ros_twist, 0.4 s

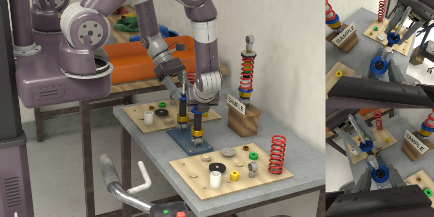R 454 -58 146, 24 67 -70, 94 -33 0, 48. L 455 51 147, 25 -67 -69, -94 -34 -1, 49. Base. Camera -260 -1369 840, 37 82 -43, 91 -40 1

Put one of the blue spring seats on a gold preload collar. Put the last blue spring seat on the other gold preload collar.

right_twist: {linear: {x: -0.001, y: 0.001, z: -0.131}, angular: {x: 0.00, y: 0.00, z: 0.00}}
right_gripper: {position: 0.038}
left_twist: {linear: {x: 0.003, y: 0.000, z: -0.130}, angular: {x: 0.00, y: 0.00, z: 0.00}}
left_gripper: {position: 0.039}
cmd_vel: {linear: {x: 0.000, y: 0.000}, angular: {z: 0.000}}
